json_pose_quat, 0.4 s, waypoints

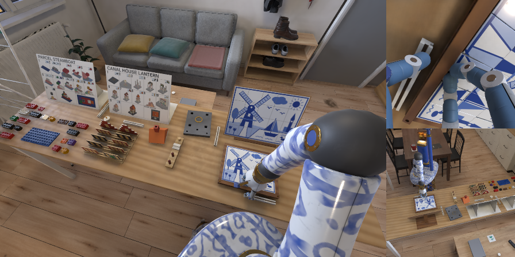R 334 171 35, 5 3 -100, 86 51 6, 19, tips 0 -36 146, 6 5 146, -9 4 147. Base. Head 45 54. Camera -8 203 789, 42 42 -81, 71 -71 0
{"arm": {"position": [0.334, 0.171, 0.035], "rotation": [0.015, 0.492, 0.870, 0.024], "gripper": 0.019, "thumb": [0.000, -0.036, 0.146], "index": [0.006, 0.005, 0.146], "middle": [-0.009, 0.004, 0.147]}, "base": [0.000, 0.000, 0.000], "head": [0.785, 0.936]}

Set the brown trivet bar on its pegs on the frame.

{"arm": {"position": [0.336, 0.172, 0.042], "gripper": 0.057, "thumb": [0.000, -0.039, 0.147], "index": [0.033, 0.019, 0.146], "middle": [-0.033, 0.019, 0.147]}}
